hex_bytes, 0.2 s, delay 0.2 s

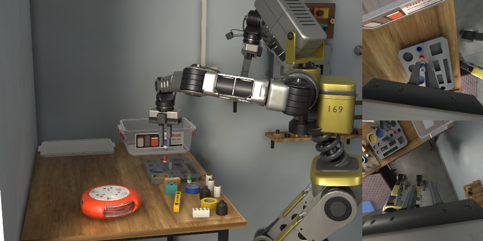R 240 272 1941, -17 99 0, 2 0 100, 30. L -53 504 1823, 1 100 0, 95 -1 -32, 14. Base. Camera 594, 0 23 97, 100 -1 0

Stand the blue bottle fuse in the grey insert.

800800800800800800BA78377E29027FF7FC7EDE3E800800800
